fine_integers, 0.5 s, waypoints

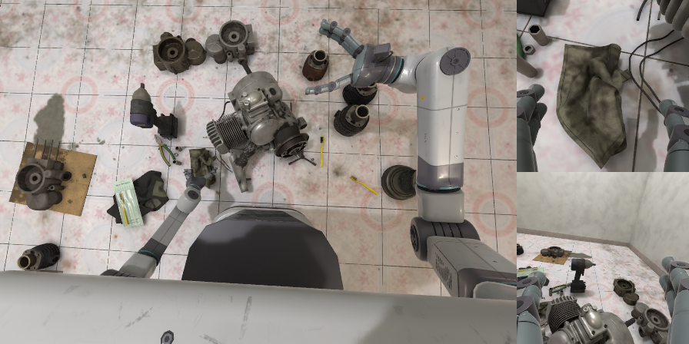R 654 -119 618, 19 98 -7, 96 -16 23, 126, tips 0 -75 146, 12 74 147, -12 74 147. L 406 328 105, 58 10 -81, 17 -98 0, 126, tips 0 74 145, 12 -73 147, -12 -73 147. Camera 329 4 1057, 9 3 -100, 4 -100 -3
65360,-11913,61847,-12942,-13603,-14700,12610,0,-7488,14559,1152,7362,14675,-1151,7362,14675,40632,32792,10526,-29260,-2578,-9608,12610,0,7413,14548,1152,-7299,14660,-1152,-7300,14660

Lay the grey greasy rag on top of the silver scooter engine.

65373,-11903,61845,-12939,-13600,-14701,12610,0,-7487,14560,1151,7360,14675,-1151,7360,14675,43327,33686,2275,-29331,-2682,-9408,12610,0,7413,14545,1152,-7308,14653,-1151,-7308,14653
